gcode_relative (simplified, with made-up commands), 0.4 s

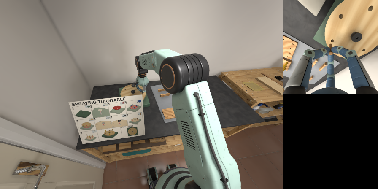R 576 118 148, 0 -1 -100, 98 18 0, 6, tips 0 -10 146, 10 5 146, -10 6 146. Base. Camera 51 199 691, 66 -10 -74, -14 -99 0

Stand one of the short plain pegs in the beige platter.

G91 G1 X1.6 Y6.7 Z0.2 A0.3 B0.0 C0.0 S0.0
